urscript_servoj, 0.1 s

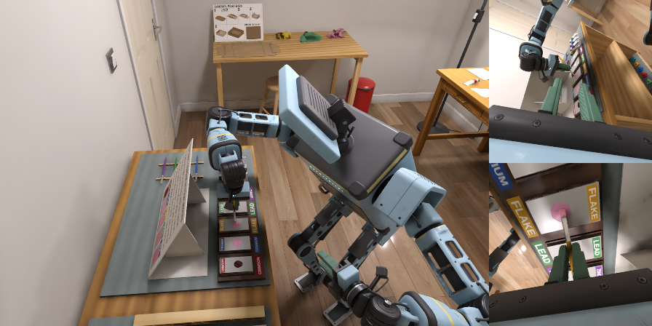R joints 138 36 -95 111 -78 99 14, 463 -167 84, -9 -16 -98, 87 -49 0, 8. L joints 70 72 -24 114 -29 71 -149, 416 231 192, -13 -97 -21, -12 22 -97, 28. Torso joints 259. Base. Camera 887 565 972, -42 -65 -63, -83 55 -1
servoj([2.4122, 0.6217, -1.6645, 1.9312, -1.3537, 1.7212, 0.2438]) # right
rq_move(236) # right
servoj([1.2194, 1.2481, -0.4168, 1.9936, -0.5043, 1.2401, -2.6054]) # left
rq_move(190) # left
set_torso([0.259])
set_base([0.000, 0.000, 0.0000])

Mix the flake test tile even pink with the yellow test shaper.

servoj([2.4148, 0.6740, -1.6626, 1.9862, -1.3552, 1.7251, 0.2476]) # right
rq_move(239) # right
servoj([1.2190, 1.2481, -0.4168, 1.9926, -0.5041, 1.2408, -2.6060]) # left
set_base([0.000, 0.000, 0.0001])
